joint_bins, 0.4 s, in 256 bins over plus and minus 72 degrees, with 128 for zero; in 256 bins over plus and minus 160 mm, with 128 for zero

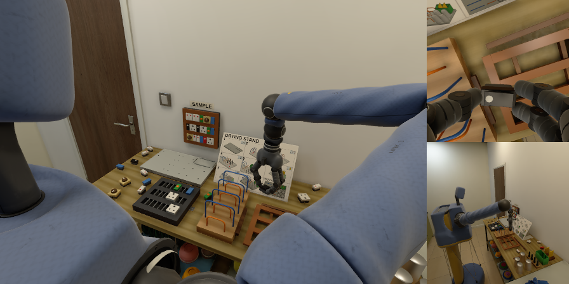R joints 120 38 -118 112 -73 18 -86, 716 -209 183, -1 0 -100, -39 -92 0, 38, tips 0 -31 176, 15 30 178, -15 30 178. Torso joints 690. Base. Camera -19 -268 738, 82 34 -45, 39 -92 2

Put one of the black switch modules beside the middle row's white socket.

129 114 132 132 132 131 173 39 128 128 128 128 128 128 128 128 128 128 128 128 128
